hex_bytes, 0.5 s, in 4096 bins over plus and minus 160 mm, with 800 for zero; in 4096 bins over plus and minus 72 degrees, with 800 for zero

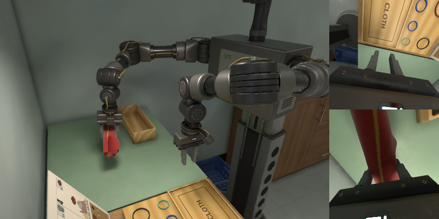R -260 591 915, -11 99 -3, 96 12 27, 57. L 93 541 672, 0 100 0, -91 0 -41, 30. Camera 723, 0 44 90, 100 -1 0

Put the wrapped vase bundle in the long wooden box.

D05B557B37BE7FC79691A8017FF800800800800B99
